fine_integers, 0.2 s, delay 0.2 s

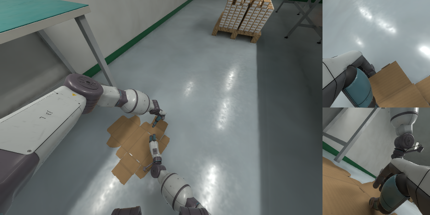R 636 72 36, 74 10 -66, 66 9 75, 28, tips 23 36 153, 30 84 155, 5 85 155. L 789 19 72, -27 22 -94, -74 57 35, 65, tips 18 17 150, 31 -64 152, 6 -72 155. Base. Head 0 55. Camera 334 0 948, 57 0 -82, 0 -100 0
63599,7174,3566,16129,18508,8267,2792,2286,3629,15275,2951,8435,15463,533,8487,15456,78886,1948,7185,12998,-26488,-4803,6471,1759,1719,14966,3057,-6391,15217,581,-7194,15477,0,0,0,-5,9612

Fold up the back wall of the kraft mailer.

63578,7025,3027,16115,18524,8204,4814,1888,1661,15477,2949,8452,15467,534,8469,15449,78592,2391,7710,12888,-26044,-5459,6453,1785,1745,14974,3038,-6300,15182,584,-7197,15445,16,-3,1,-5,9592
